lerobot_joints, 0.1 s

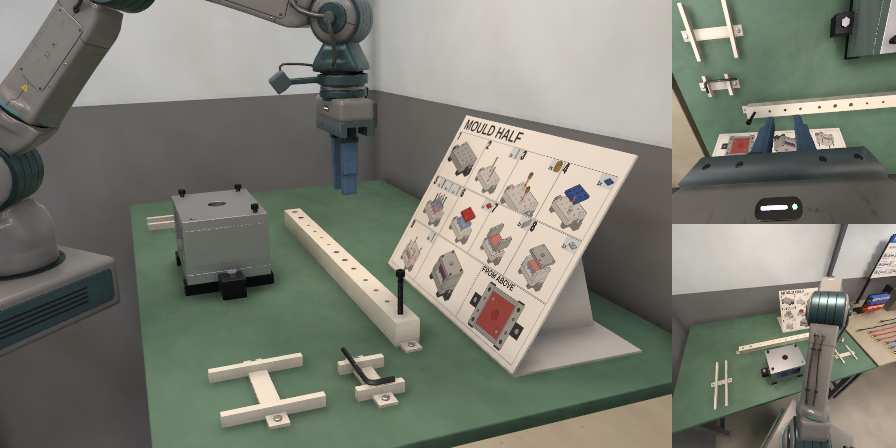R joints 61 34 -19 75 11 72 -39, 233 -556 1057, 0 0 -100, 65 76 0, 27. Torso joints 509. Base. Camera -532 -1006 1263, 82 50 -29, 51 -86 -3
{"j1.pos": 61.1, "j2.pos": 34.2, "j3.pos": -18.7, "j4.pos": 75.5, "j5.pos": 10.8, "j6.pos": 72.3, "j7.pos": -39.3, "grip.pos": 24, "t1.pos": 509.0, "forward.pos": 0.0, "left.pos": 0.0, "turn_left.pos": 0.0}

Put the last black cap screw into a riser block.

{"j1.pos": 66.0, "j2.pos": 42.5, "j3.pos": -18.0, "j4.pos": 61.8, "j5.pos": 12.4, "j6.pos": 77.2, "j7.pos": -41.9, "grip.pos": 24, "t1.pos": 508.9, "forward.pos": 0.0, "left.pos": 0.0, "turn_left.pos": 0.0}
